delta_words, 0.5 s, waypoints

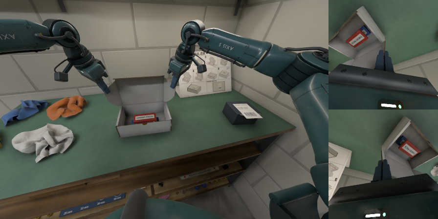R 43 214 466, -23 95 23, -55 7 -84, 2. L -245 214 415, 14 95 29, -81 -6 59, 2. Base. Camera 1245, 0 61 80, 100 0 0

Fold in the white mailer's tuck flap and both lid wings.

R left 35 near 25 tipaway 5 cw 46 tipleft 8 close 2 L right 40 near 10 tipaway 7 ccw 45 tipright 5 close 2 B500500500
